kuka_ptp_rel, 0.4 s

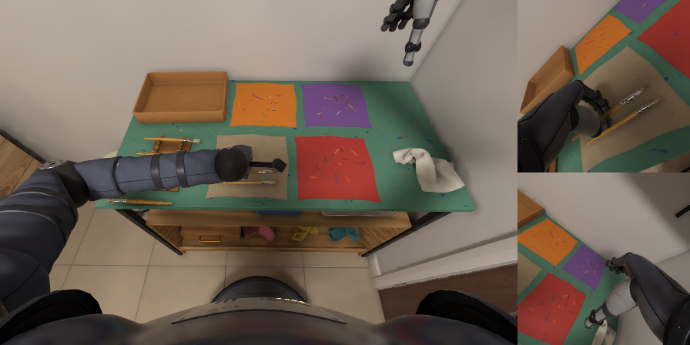R joints 80 49 -45 107 64 -103 42, 552 -261 1177, 0 0 -100, 100 0 0, 96, tips 15 -12 123, 21 106 124, 4 106 125, -13 107 122, -28 104 102. L joints 55 28 -86 111 20 -84 83, 480 39 827, 0 0 -100, -100 3 0, 6, tips 15 -36 124, 23 -58 125, 6 -57 125, -10 -42 56, -22 -41 51. Torso joints 707. Base. Head 0 58. Camera 119 -1 1403, 53 0 -85, 0 -100 0

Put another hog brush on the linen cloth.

R: PTP_REL {A1 -0.05, A2 0.08, A3 0.03, A4 -0.03, A5 0.03, A6 0.07, A7 -0.07}
L: PTP_REL {A1 -1.52, A2 -1.51, A3 -0.76, A4 -2.71, A5 -1.89, A6 1.47, A7 0.40}
L: GRIP(0.0)
